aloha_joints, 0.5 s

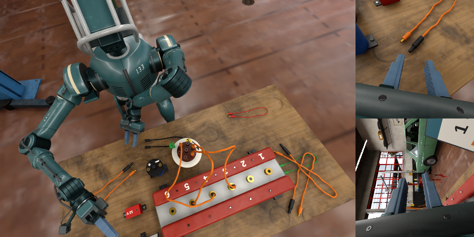R joints 76 51 -69 92 52 -14 105, 677 -182 1117, 85 52 -4, 9 -21 -97, 25. L joints 119 -9 -120 129 37 -64 122, 327 -113 917, 61 -46 -65, -65 -76 -7, 35. Torso joints 344. Base. Camera 661 78 1711, -42 9 -90, 34 94 -7
[2.085, -0.156, -2.096, 2.259, 0.639, -1.118, 2.131, 0.31, 1.325, 0.890, -1.205, 1.598, 0.912, -0.240, 1.839, 0.23, 0.344, 0.000, 0.000, 0.000]

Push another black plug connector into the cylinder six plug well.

[2.084, -0.157, -2.097, 2.259, 0.638, -1.118, 2.131, 0.31, 1.157, 0.930, -1.115, 1.642, 1.408, -0.797, 1.831, 0.23, 0.344, 0.000, 0.000, 0.000]
